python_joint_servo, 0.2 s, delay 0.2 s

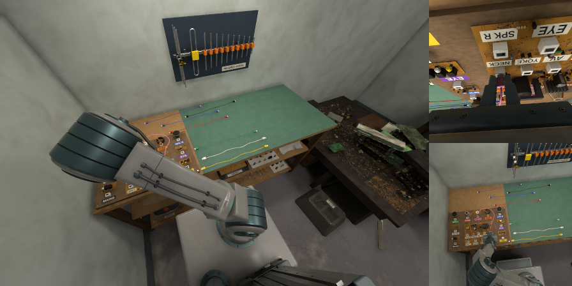R joints -64 41 -28 134 23 -21 23, 467 224 53, 61 1 -79, -1 100 1, 13. Torso joints 521. Base. Camera -7 122 746, 58 -23 -78, -37 -93 0
arm.servo_j([-1.124, 0.723, -0.491, 2.340, 0.399, -0.365, 0.408])
arm.gripper.move(0.013)
torso.move(0.521)
base.move(0.000, 0.000, 0.000)

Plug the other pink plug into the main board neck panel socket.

arm.servo_j([-1.081, 0.747, -0.452, 2.325, 0.375, -0.372, 0.425])
arm.gripper.move(0.000)
